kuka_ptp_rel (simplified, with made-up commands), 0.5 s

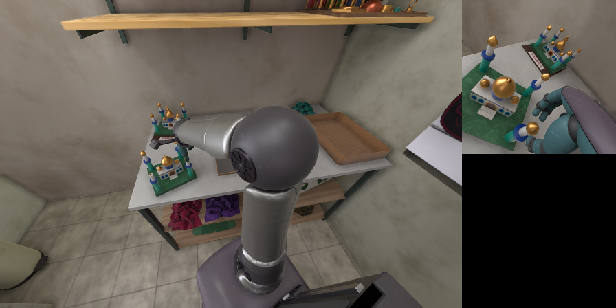R joints -7 8 2 109 -14 27 21, 532 67 973, 0 0 -100, 100 -3 0, 32, tips 15 23 124, 24 70 126, 6 70 125, -10 41 62, -22 40 55. Torso joints 577. Base. Camera 13 116 1466, 62 -33 -71, -47 -88 0

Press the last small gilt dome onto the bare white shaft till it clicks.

PTP_REL {A1 4.14, A2 -1.19, A3 -0.23, A4 -1.00, A5 5.06, A6 1.19, A7 -7.88}
SET_ring({ring_x 0.1, ring_y 0.2, ring_z 2.2})
SET_little({little_x -0.1, little_y 0.3, little_z 3.2})
